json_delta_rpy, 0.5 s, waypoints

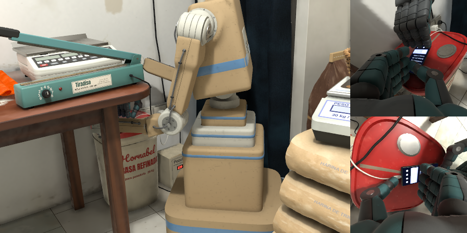R 516 -213 494, 16 34 -93, 38 84 38, 58, tips 0 -43 180, 43 40 183, 14 40 183, -14 40 183, -43 40 183. L 557 -77 496, 21 -93 -29, -92 -9 -38, 0, tips 0 10 180, 43 -8 184, 14 -8 184, -14 -8 184, -43 -8 184. Camera -139 1586 1120, 21 -92 -33, -98 -20 -5

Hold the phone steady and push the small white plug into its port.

{"right": {"position": {"x": 0.2, "y": 3.0, "z": -4.8}, "thumb": {"thumb_x": 0.0, "thumb_y": 0.3, "thumb_z": 0.0}, "index": {"index_x": 0.0, "index_y": 0.1, "index_z": -0.1}, "middle": {"middle_x": 0.0, "middle_y": 0.1, "middle_z": -0.1}, "ring": {"ring_x": 0.0, "ring_y": 0.1, "ring_z": -0.1}, "little": {"little_x": 0.0, "little_y": 0.1, "little_z": -0.1}}, "left": {"position": {"x": -0.9, "y": -1.0, "z": -0.6}, "thumb": {"thumb_x": 0.0, "thumb_y": -1.5, "thumb_z": -0.6}, "index": {"index_x": 0.0, "index_y": 1.3, "index_z": -0.7}, "middle": {"middle_x": 0.0, "middle_y": 1.2, "middle_z": -0.7}, "ring": {"ring_x": 0.0, "ring_y": 1.2, "ring_z": -0.6}, "little": {"little_x": 0.0, "little_y": 1.3, "little_z": -0.7}}}
